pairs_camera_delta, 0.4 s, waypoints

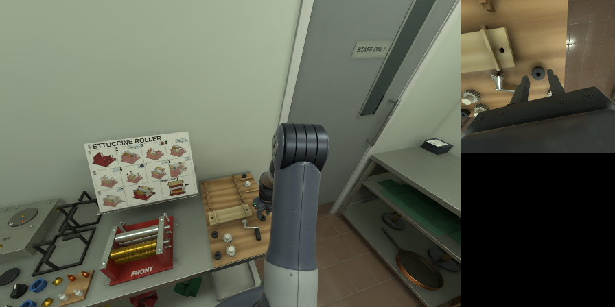R 155 290 790, 0 81 59, 91 -24 34, 38. Base. Camera 749, 0 -81 -59

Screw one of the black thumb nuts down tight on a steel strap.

position x=+0 y=+19 z=+13 rotation rx=-0.1 ry=+0.0 rz=+0.0 grip=-19 | base forward=+0 left=+0 turn_left=+0.0
